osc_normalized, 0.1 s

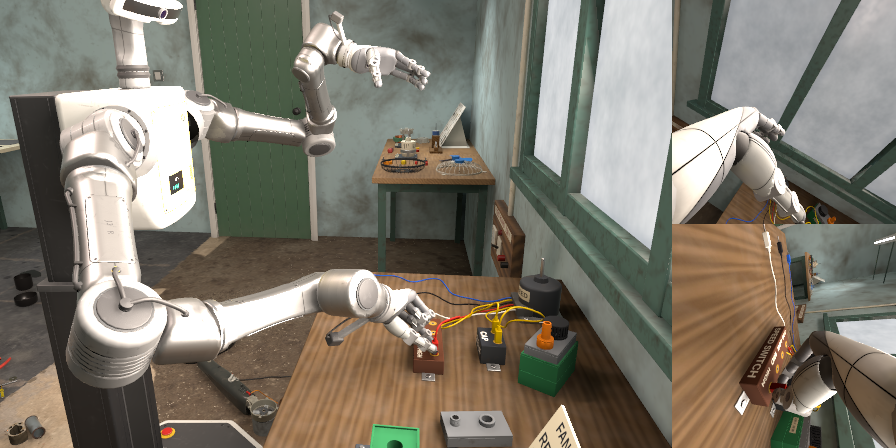R 650 -267 52, 71 -5 -71, 13 99 5, 2, tips 16 37 133, 17 61 135, 7 49 67, -11 47 59. L 625 102 514, 41 -77 -49, -89 -46 -3, 104, tips 9 10 133, 25 -112 135, 7 -113 135, -11 -113 131. Base. Camera 508 -1086 547, -3 95 -30, 100 3 -2

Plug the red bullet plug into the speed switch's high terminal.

[0.004, -0.002, -0.003, 0.000, 0.000, 0.000, 0.98, 0.000, 0.000, 0.000, 0.002, 0.006, -0.006, 0.000, 0.000, 0.000, 0.000, 0.000, 0.000, 0.000, 0.000, 0.000, 0.000, 0.000, 0.000, -1.00, 0.000, 0.000, 0.000, 0.000, 0.000, 0.000, 0.000, 0.000, 0.000, 0.000, 0.000, 0.000, 0.000, 0.000, 0.000]
